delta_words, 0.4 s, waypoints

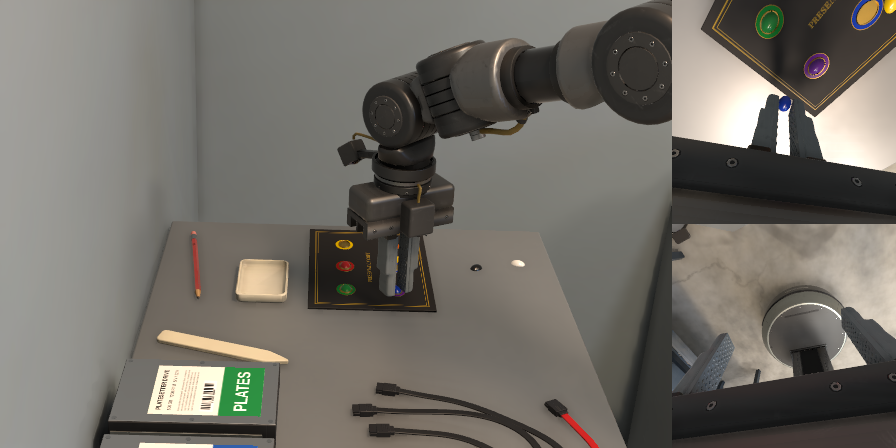R 800 565 1026, 0 100 0, 99 0 -15, 110. L 90 589 1098, 0 100 0, 89 0 46, 12. Camera 629, 2 43 90, 100 -4 0

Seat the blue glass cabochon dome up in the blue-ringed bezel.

R right 0 tipaway 0 L right 4 down 12 away 92 cw 25 close 1
